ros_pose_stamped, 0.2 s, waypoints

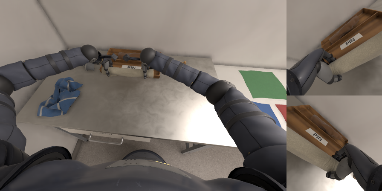R 620 42 962, 0 0 -100, 100 2 0, 37, tips 15 3 124, 23 55 127, 3 55 128, -13 58 122, -28 57 109. L 612 269 963, -1 0 -100, -100 -3 1, 36, tips 16 -9 124, 23 -60 127, 4 -60 127, -13 -54 122, -28 -68 109. Base. Head 6 57. Camera 120 7 1466, 54 5 -84, 10 -100 0
right_pose: {position: {x: 0.6198, y: 0.0418, z: 0.9617}, orientation: {x: -0.699, y: -0.715, z: 0.000, w: 0.000}}
right_gripper: {position: 0.0366}
right_thumb: {thumb_x: 0.0149, thumb_y: 0.0034, thumb_z: 0.1242}
right_index: {index_x: 0.0228, index_y: 0.0552, index_z: 0.1271}
right_middle: {middle_x: 0.0034, middle_y: 0.0547, middle_z: 0.1284}
right_ring: {ring_x: -0.0132, ring_y: 0.0579, ring_z: 0.1222}
right_little: {little_x: -0.0278, little_y: 0.0566, little_z: 0.1093}
left_pose: {position: {x: 0.6123, y: 0.2686, z: 0.9626}, orientation: {x: 0.716, y: -0.698, z: -0.002, w: 0.004}}
left_gripper: {position: 0.0364}
left_thumb: {thumb_x: 0.0159, thumb_y: -0.0086, thumb_z: 0.1243}
left_index: {index_x: 0.0235, index_y: -0.0595, index_z: 0.1269}
left_middle: {middle_x: 0.0040, middle_y: -0.0605, middle_z: 0.1270}
left_ring: {ring_x: -0.0133, ring_y: -0.0539, ring_z: 0.1224}
left_little: {little_x: -0.0284, little_y: -0.0675, little_z: 0.1094}
base: {forward: 0.0000, left: 0.0000, turn_left: 0.000}
head: {pan: 0.098, tilt: 1.000}

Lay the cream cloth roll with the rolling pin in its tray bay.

right_pose: {position: {x: 0.6190, y: 0.0422, z: 0.9627}, orientation: {x: -0.701, y: -0.714, z: 0.001, w: 0.001}}
right_gripper: {position: 0.0217}
right_thumb: {thumb_x: 0.0177, thumb_y: 0.0465, thumb_z: 0.1162}
right_index: {index_x: 0.0186, index_y: 0.0310, index_z: 0.1166}
right_middle: {middle_x: 0.0048, middle_y: 0.0395, middle_z: 0.1206}
right_ring: {ring_x: -0.0124, ring_y: 0.0520, ring_z: 0.1197}
right_little: {little_x: -0.0275, little_y: 0.0554, little_z: 0.1091}
left_pose: {position: {x: 0.6115, y: 0.2678, z: 0.9629}, orientation: {x: 0.717, y: -0.697, z: -0.002, w: 0.004}}
left_gripper: {position: 0.0217}
left_thumb: {thumb_x: 0.0176, thumb_y: -0.0474, thumb_z: 0.1162}
left_index: {index_x: 0.0200, index_y: -0.0384, index_z: 0.1186}
left_middle: {middle_x: 0.0046, middle_y: -0.0467, middle_z: 0.1211}
left_ring: {ring_x: -0.0119, ring_y: -0.0490, ring_z: 0.1200}
left_little: {little_x: -0.0273, little_y: -0.0654, little_z: 0.1094}
base: {forward: 0.0068, left: 0.0000, turn_left: -0.002}
head: {pan: 0.098, tilt: 0.998}
